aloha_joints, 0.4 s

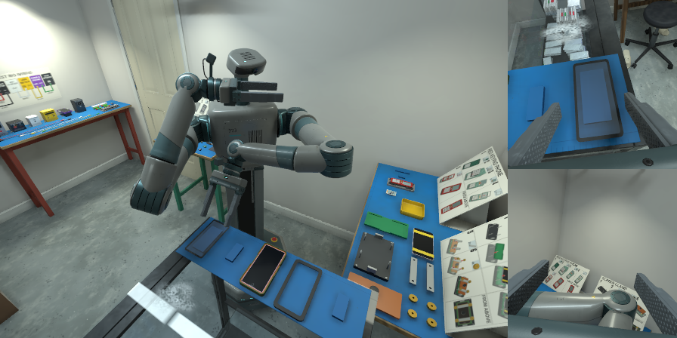R joints 84 14 -22 135 -98 72 36, 371 67 482, 12 99 -7, 99 -12 4, 128. L joints 97 3 -94 132 -131 84 94, 450 -164 68, 52 -43 -74, -65 -76 -1, 94. Torso joints 747. Base. Camera 1091 -116 688, -83 12 -55, 16 99 -2
[1.687, 0.052, -1.648, 2.311, -2.282, 1.466, 1.635, 0.74, 1.461, 0.248, -0.380, 2.351, -1.718, 1.261, 0.625, 1.00, 0.747, 0.000, 0.000, 0.000]

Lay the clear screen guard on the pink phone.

[1.686, 0.043, -1.645, 2.309, -2.279, 1.470, 1.639, 0.74, 1.461, 0.248, -0.380, 2.351, -1.719, 1.261, 0.624, 1.00, 0.747, 0.000, 0.000, 0.000]
